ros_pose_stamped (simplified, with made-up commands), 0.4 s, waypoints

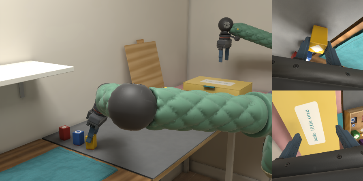R 606 -568 263, 0 0 -100, 0 100 0, 84. L 768 424 49, 35 14 -93, -37 93 0, 35. Base. Camera -121 1277 564, 59 -77 -25, -80 -60 -1
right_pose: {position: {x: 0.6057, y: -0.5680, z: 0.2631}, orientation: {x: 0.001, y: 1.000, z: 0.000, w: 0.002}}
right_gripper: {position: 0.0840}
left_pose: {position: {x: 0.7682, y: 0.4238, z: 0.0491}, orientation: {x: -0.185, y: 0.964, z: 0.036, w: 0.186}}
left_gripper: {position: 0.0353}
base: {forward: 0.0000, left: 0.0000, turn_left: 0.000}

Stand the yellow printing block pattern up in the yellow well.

right_pose: {position: {x: 0.6056, y: -0.5681, z: 0.2631}, orientation: {x: 0.001, y: 1.000, z: 0.000, w: 0.002}}
left_pose: {position: {x: 0.7662, y: 0.4235, z: 0.0608}, orientation: {x: -0.185, y: 0.964, z: 0.035, w: 0.187}}
left_gripper: {position: 0.0271}
